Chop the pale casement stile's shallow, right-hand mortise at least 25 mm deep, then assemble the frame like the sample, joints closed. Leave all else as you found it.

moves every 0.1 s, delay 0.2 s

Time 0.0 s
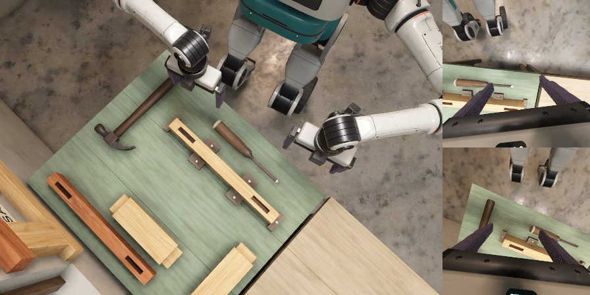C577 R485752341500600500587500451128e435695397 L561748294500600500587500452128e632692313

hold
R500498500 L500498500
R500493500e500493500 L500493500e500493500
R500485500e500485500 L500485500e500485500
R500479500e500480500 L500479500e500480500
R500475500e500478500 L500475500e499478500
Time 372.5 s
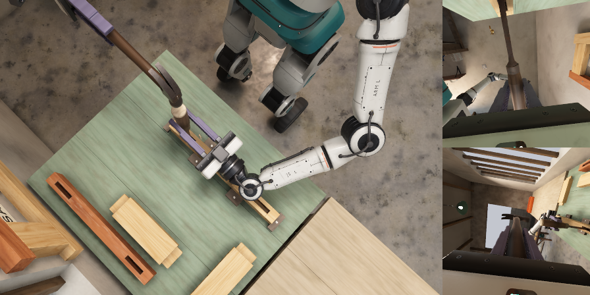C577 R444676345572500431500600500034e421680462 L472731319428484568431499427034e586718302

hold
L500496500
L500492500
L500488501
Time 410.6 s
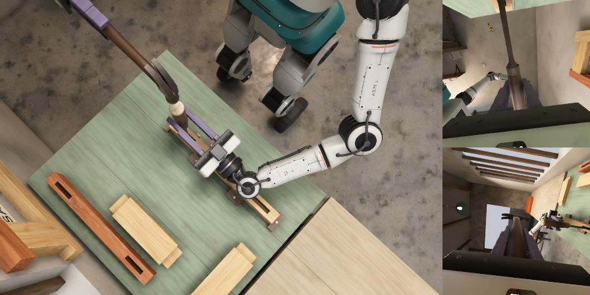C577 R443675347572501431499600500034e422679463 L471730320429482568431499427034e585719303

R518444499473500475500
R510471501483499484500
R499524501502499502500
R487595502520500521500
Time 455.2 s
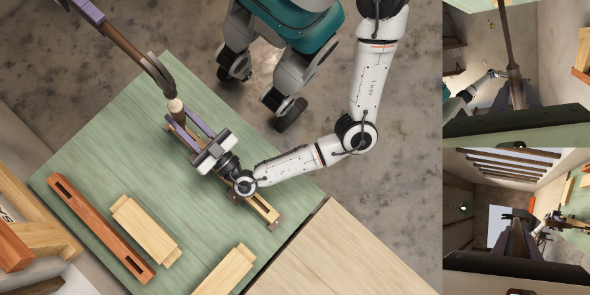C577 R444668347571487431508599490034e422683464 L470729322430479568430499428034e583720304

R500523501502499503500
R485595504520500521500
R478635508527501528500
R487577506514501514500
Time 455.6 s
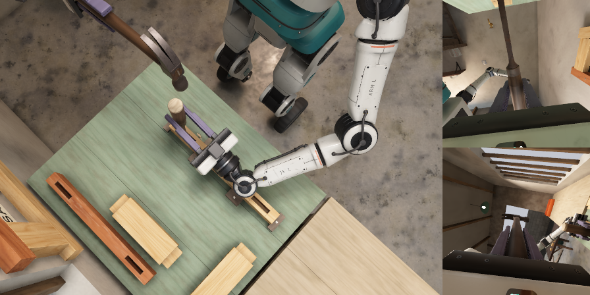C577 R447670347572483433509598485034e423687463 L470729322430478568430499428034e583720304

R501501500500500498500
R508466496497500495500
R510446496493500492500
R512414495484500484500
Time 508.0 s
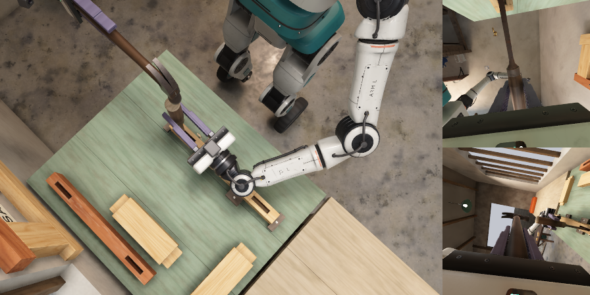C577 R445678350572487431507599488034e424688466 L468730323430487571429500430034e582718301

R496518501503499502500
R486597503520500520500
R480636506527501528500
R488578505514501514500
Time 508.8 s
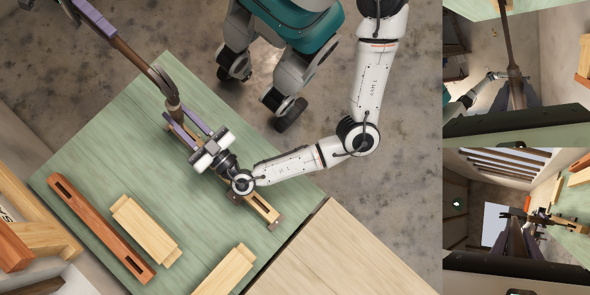C577 R442693351572500431497600497034e424690466 L468730324430488571429499430034e583717301

R500479499e499495499
hold
R499494500496500496500
hold
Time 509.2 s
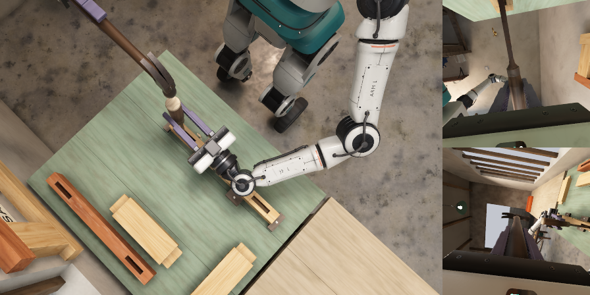C577 R442674350572503431498600502034e422682465 L468730323430488571429500430034e583717301

R500497500496500496500
hold
hold
R512465498483500485500
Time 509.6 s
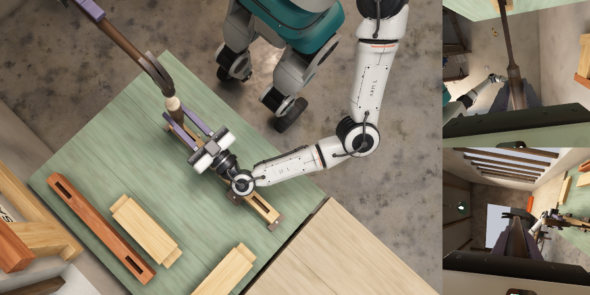C577 R442674350572500431500600500034e423683465 L468730323430488571429500430034e583717301

R521440498471500475500
R512468501481500484500
R498525502501500502500
R486595503519500521500
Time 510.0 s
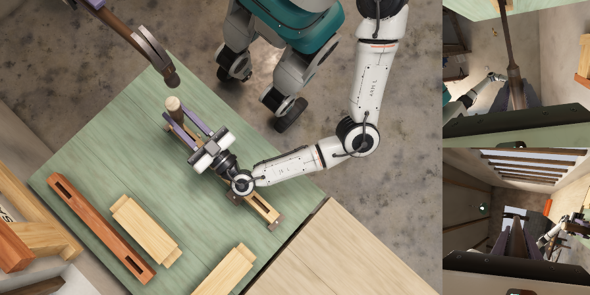C577 R447659349568467435521594475034e424691464 L468730324430487571429499430034e583718302

R480635506528501529500e499491505 L500506500
R488578505515501514500e499495502
R501499501501501499500e500499502
R508466497499500496500e499494503
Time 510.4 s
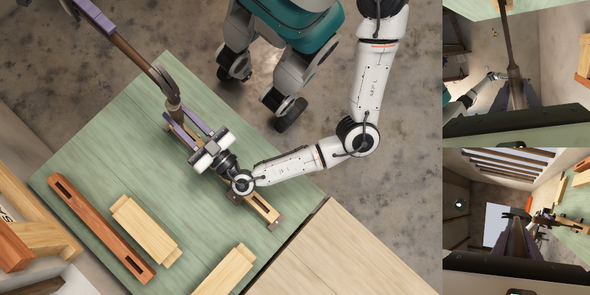C577 R442693351572503431494600499036e424688466 L468730324430488571429500430035e582717301

R510446496494500493500e499495501
R512415496485500485500e499500497
R511406497481500480500e500507493
R505451499489499489500e500505494
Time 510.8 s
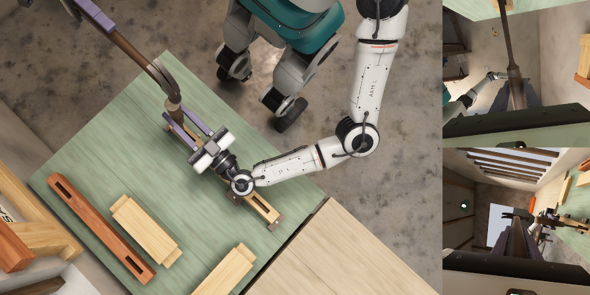C577 R444683350572493431503600492034e424688467 L468730323430487571429500430034e582718302

R497518501502499503500
R486597502519500519500
R479636505527501528500
R488579505515501514500
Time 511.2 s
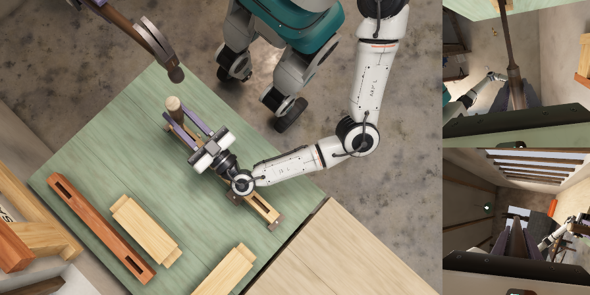C577 R447665350571478433513597482034e424688465 L468730324430487571429500430034e582717302

R500500501501501499500e500497503
R501452496501500497500e496483501
R498430494503500497500e493477495
R499442497500500497500e495482496
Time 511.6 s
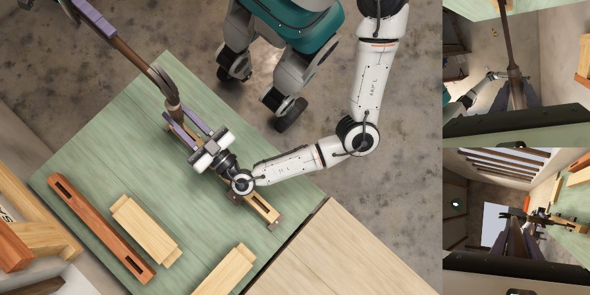C577 R442693351572500431497600497034e424690466 L468731324430488571429499430034e582717302

R500479500e499495500
hold
L501505499
R502491499493500494500
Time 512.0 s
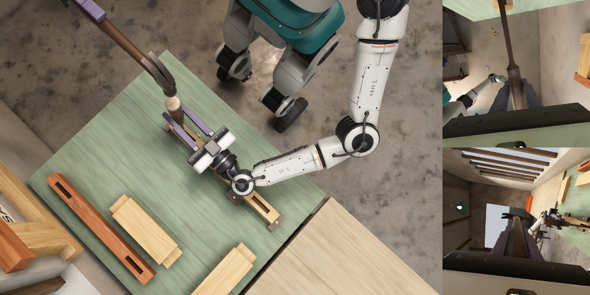C577 R442674350572503431498600502034e422682465 L468730324430487571429499430034e582718302

R512464496481500483500 L501506499
R519442496472500475500
R511470499482500485500
R498524501501500502500
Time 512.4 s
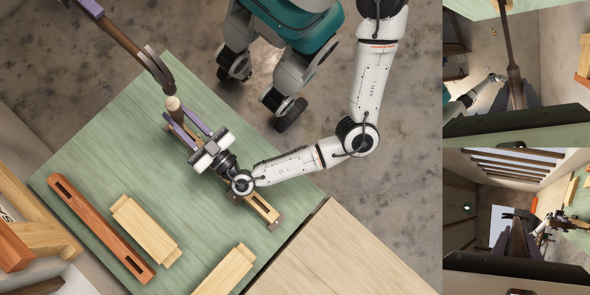C577 R445664349571479432513598484034e424689464 L468730324430487571429500430034e582718302

R486596503520500521500
R480635507528500529500e499491504
R488577505515500514500e500496502
R501499500501501499500e501500503
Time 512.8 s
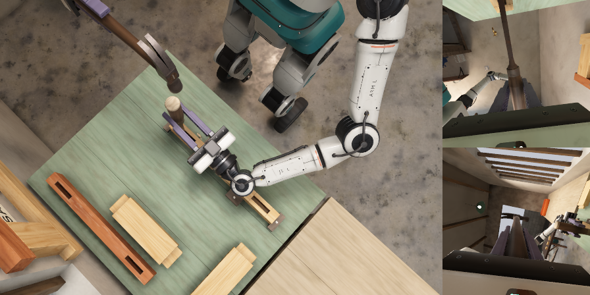C577 R443688350572500431497600497034e424688465 L468730324430487571429499430034e582718302

R507466497498501496500
R509446496493500492500
R512415496484500485500
R512407497481500480500
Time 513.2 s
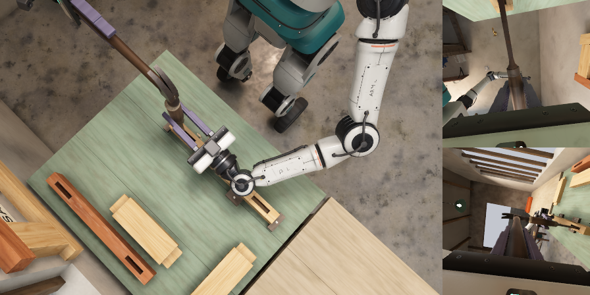C577 R442690350572498431499600496034e424689466 L468730323430487571429500430034e582718302

R506451499489499488500
R497518501502499502500
R485597502519501520500e500494507
R479636506527501528500e499493504
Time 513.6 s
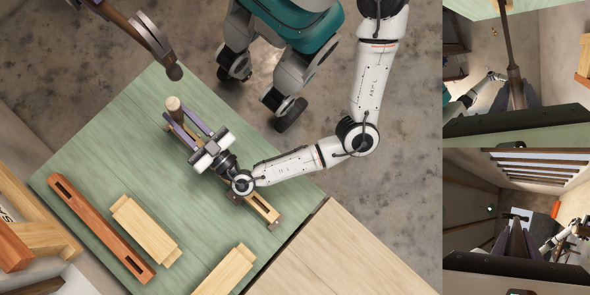C577 R447659349569471434518596477034e424690464 L468730324430487571429499430034e582718302

R488578506515500514500e500501500
R500498500501500498500
R502452496501501497500
R499430495502501497500
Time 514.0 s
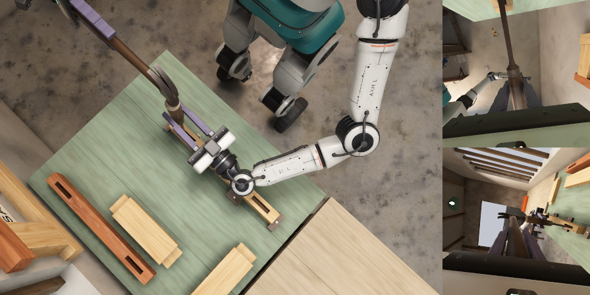C577 R441695351572503431494600499040e424689465 L468730324430487571429499430034e582718302

R499442498500500497500
R500479500 L501505500
hold
hold
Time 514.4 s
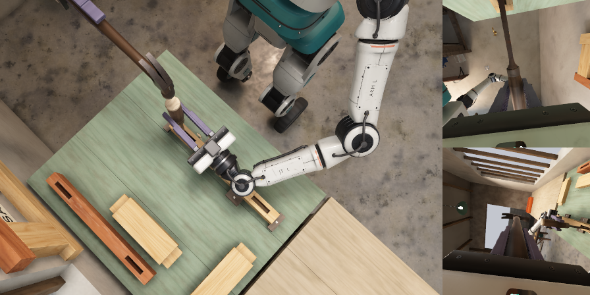C577 R441674350572501431499600501034e422683464 L468730324430487571429499430034e582718302

R513463498481500484500
R522439497469500474500
R513468499480500483500
R499525501501500502500
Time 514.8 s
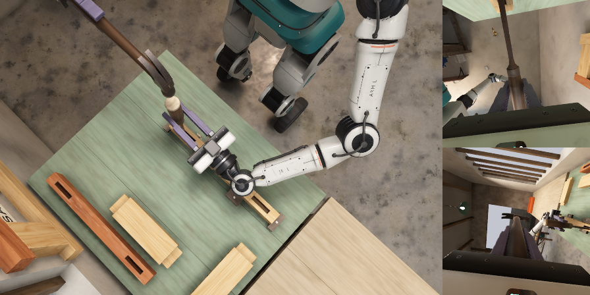C577 R443668349572491431506600492034e423685465 L468730324430487571429500430034e583718302

R486595503520500521500e499488508
R479635506528500529500e499490505
R487577505515500514500e500499501
R501500501500500498500e501502502
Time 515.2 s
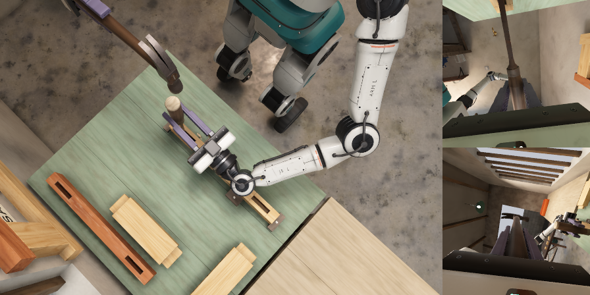C577 R444679349572491431503599490034e424688465 L468730324430487571429499430034e583718302

R508465497497501495500e500496504 L501506499
R510445496493501491500e499495502
R512415496483500484500e499499498 L501505500
R512408497480500480500e500506493
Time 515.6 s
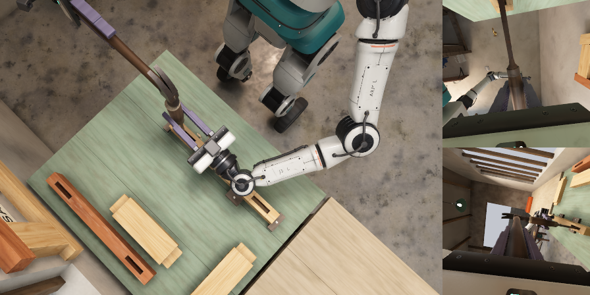C577 R443686350572495431501600494034e424689466 L468730323430487571429500430034e582718302

R506451499489499489500e500505495
R497518502503499503500e500501500
R485596503519500520500
R478636506527501528500
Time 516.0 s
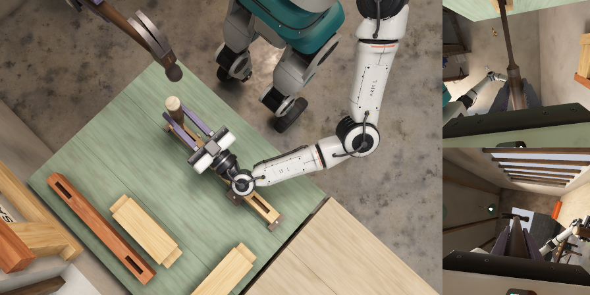C577 R447659349569470434519595476034e424689464 L468730324430487571429499430034e583718302

R488578505515500514500
R501498500501501498500
R502452496501501496500
R499429495502500496500
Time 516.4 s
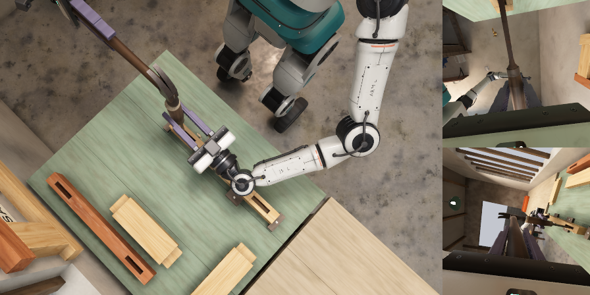C577 R441694351573500431497600497036e424690465 L468731324430488571429499430034e583718301

R499443498500500497500
R501479500
R499496500 L500506499
hold
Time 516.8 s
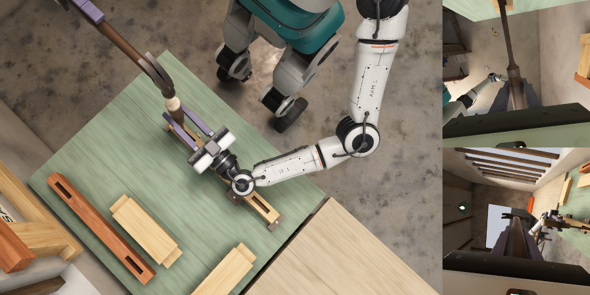C577 R441674349572500431500600500034e423684464 L468730324430487571429499430034e583718301

R500497500496500496500
hold
hold
R512465497482500485500e502510499
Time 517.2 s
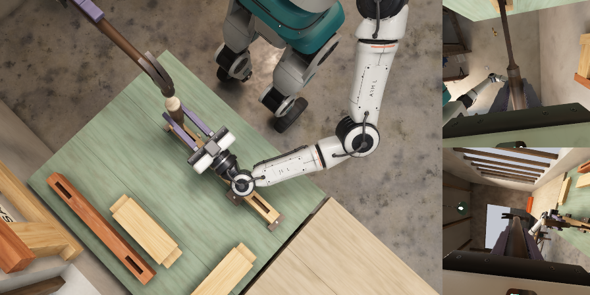C577 R441674349572500431500600500034e422684464 L468730323430487571429500430034e582718301

R520440496470500475500e504522495
R512468499481500484500e504520496
R498525502502500502500e502506502
R486595504520500521500e500494507 L500506500
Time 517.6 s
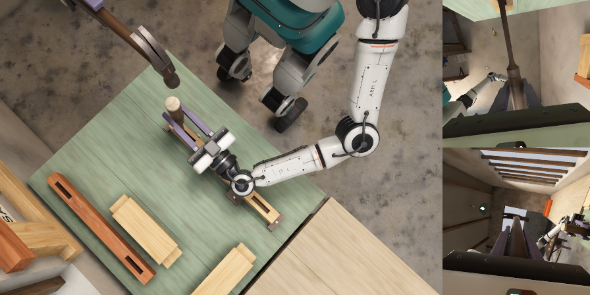C577 R446660348569471434518596477034e423689464 L468730323430487571429500430034e582718302

R481635507527500529500e500497503
R489578505515500514500e501501502
R501500500500500497500e501501502
R507466497497500494500e500497503
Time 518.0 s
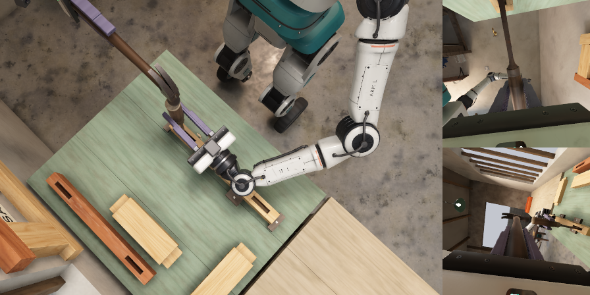C577 R442693350572503431494600498035e424688465 L468731324430488571429500430035e582718301

R509445496492500492500e499496501
R511414495485500486500e499499497
R512407496482500481500
R506451499489500488500
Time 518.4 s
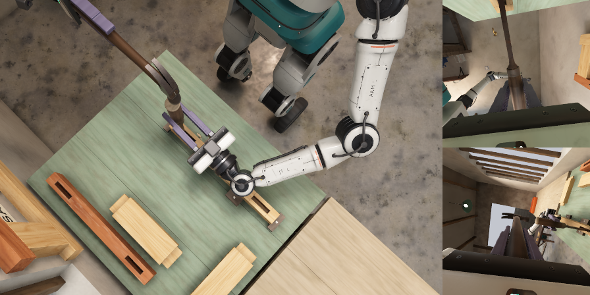C577 R443683350572490431504599490034e424689465 L468731323430487571429500430034e582718301

R496518502502500502500
R485597503519500520500 L500505500
R480636506527500528500
R489578505515500514500 L501506499
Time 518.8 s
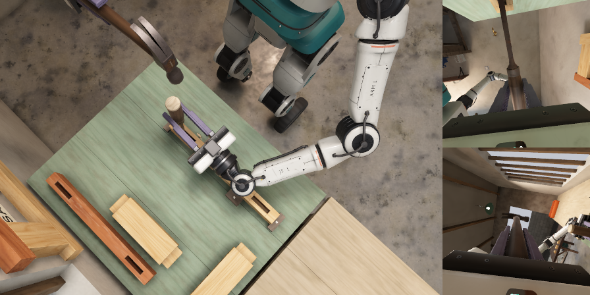C577 R446665349570476433514597480034e424689464 L468731324430487571429499430034e582718302

R501499500501501498500
R501452496502501497500e496481503
R498429495503500496500
R498442497 L501505500
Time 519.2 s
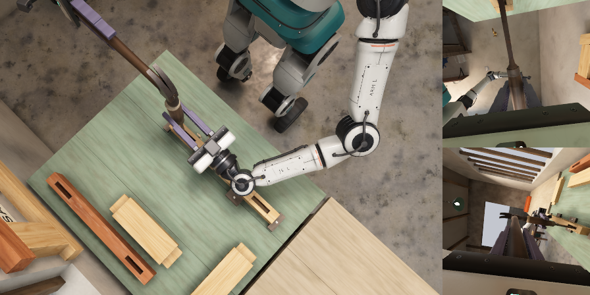C577 R441693350572499431498600496034e424691465 L468731324430488571429499430034e582718301

R500479499499500498500
hold
hold
R514463498481500485500
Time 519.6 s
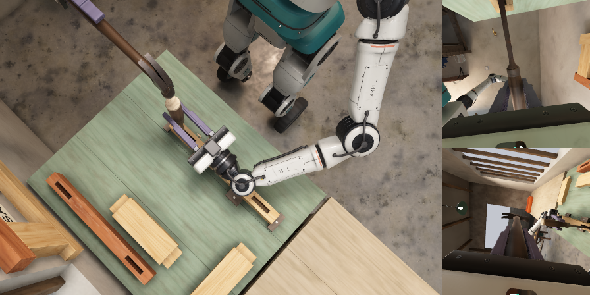C577 R441674349572502431499600502034e422683464 L468731324430487571429500430034e583718301

R523438498469500475500
R513467501
R499526502502500502500
R486595503520500521500
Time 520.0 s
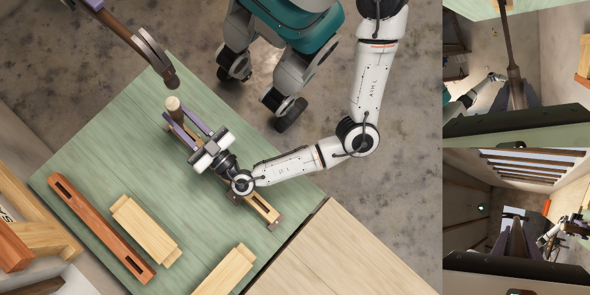C577 R446660349569472434517596478034e424689464 L468731324430487571429499430034e583718301

R480634507527500529500
R488578505514500514500
R502500500501501499500e500497503
R508465497499501496500e498489505
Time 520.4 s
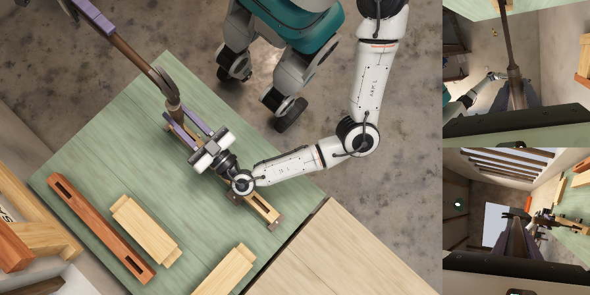C577 R442693350573504431493600499036e424689465 L468731324430488571429500430035e583718301

R509446496493500492500e498492501 L501506499
R512415496484500484500
R512407496480500480500 L501505500
R506451499489500488500
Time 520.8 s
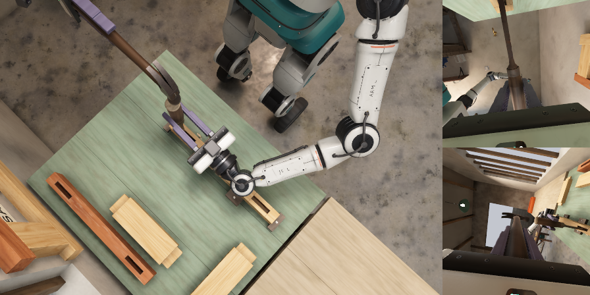C577 R444678349572489431505599489034e424689465 L468731323430487571429500430034e582718301

R496518501503500502500
R485597503519500520500 L500506500
R479636507527500528500
R488578505515500514500
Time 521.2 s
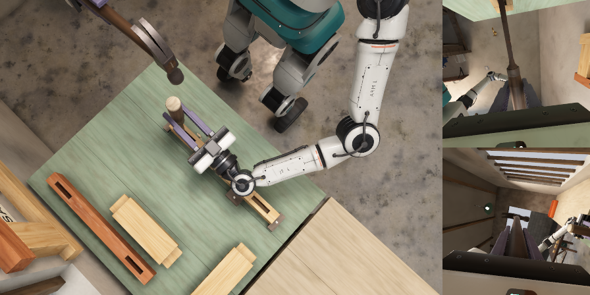C577 R446665349570477433514597481034e424689465 L468731323430487571429499430034e583718302

R500500500501501499500
R502453496502501497500e495482500
R499430495503500496500 L501506499
R498442497
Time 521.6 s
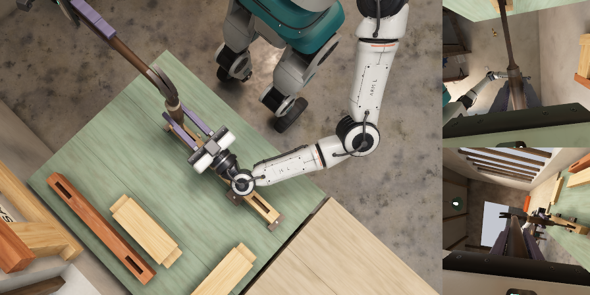C577 R442693351572500431497600497034e424691465 L468731324430488571429499430034e582717301

R500479499499500498500
hold
hold
R513463498481500484500
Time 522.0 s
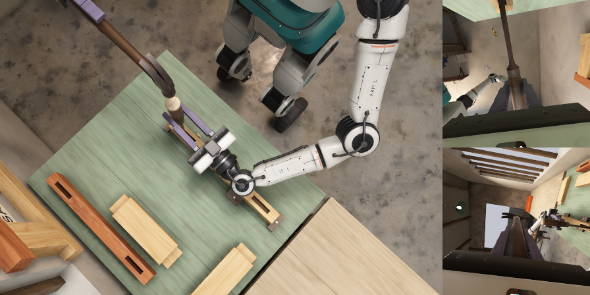C577 R441674349572503431498600502034e422683464 L468731324430487571429499430034e582718302

R521439497469501474500
R512467501
R498525502502500502500
R487596503520500521500
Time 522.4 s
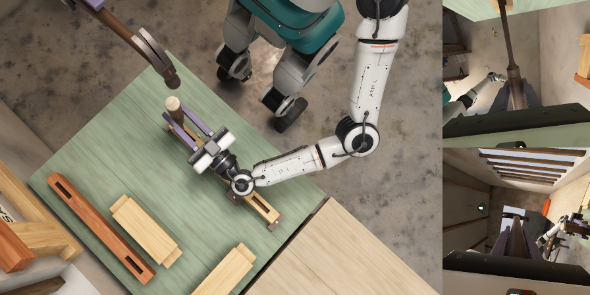C577 R447659349568468434520595475034e424691464 L468731324430487571429499430034e582718302

R481635507527500529500e499492504
R489577506515500514500e499496501
R500500500500501498500e500500501
R507466496497501495500e499496502 L501505499
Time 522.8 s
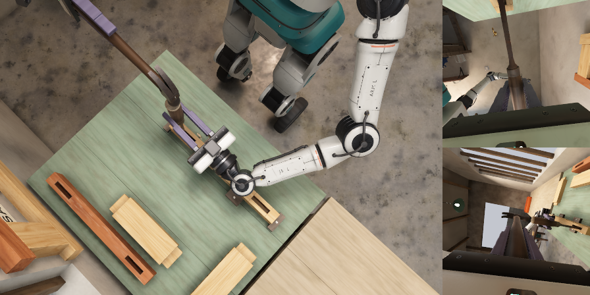C577 R442693350572504431493600499036e424688465 L468731324430488571429500430035e582718302

R509446496493500491500e499495501
R512414496485500485500e499499497 L501506499
R512407496481500481500
R506451499489499489500
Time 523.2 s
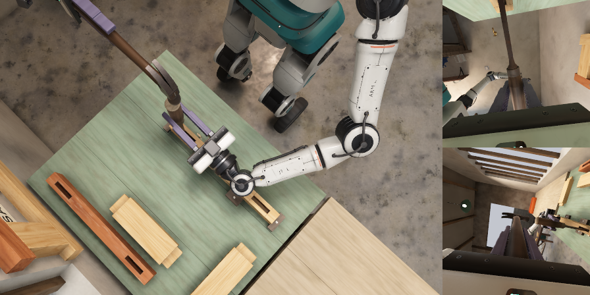C577 R444683350572491431504600491034e424689466 L468731324430487571429500430034e582718302

R496518501502499502500
R485597503519501520500
R480636507527501529500
R488578506515500514500
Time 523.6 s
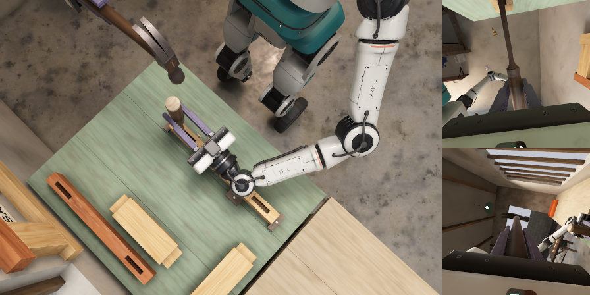C577 R446670349572483432509598485034e424688465 L468731323430487571429500430034e582718302

R500500500501500498500
R502453495502501496500e495483499
R499431494503500497500 L501507499
R498442497500500497500
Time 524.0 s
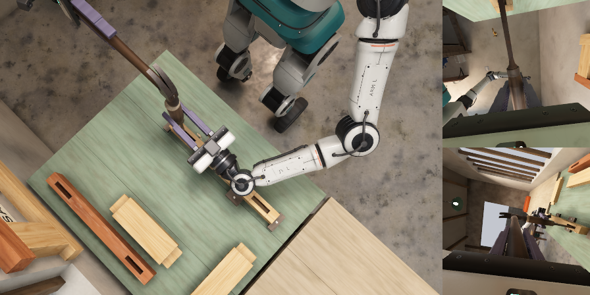C577 R442691350572500431498600498034e424688465 L468731324430488571429500430034e582718301

R499478500 L501506500
hold
hold
R514463498481500484500
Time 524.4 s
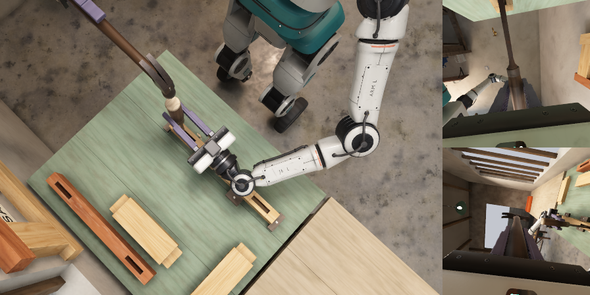C577 R441674349572503431498600502034e422683464 L468731324430487571429499430034e582718302

R523439497469500475500
R514468500480500484500
R499525502502500502500
R486595504520500521500 L500507499
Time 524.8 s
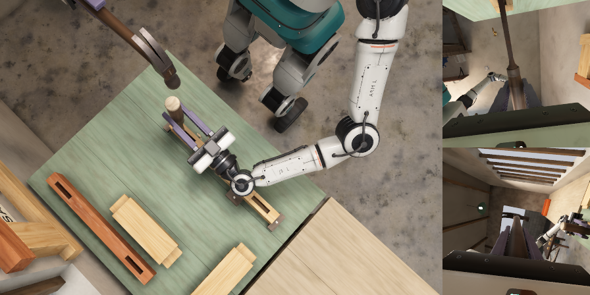C577 R447659349569469435519595475034e424691464 L468731324430487571429499430034e582718302

R479635507527500529500e499492504
R488578505515500514500e500497502
R500500500500501498500e501502502
R507466496497501494500 L501506499
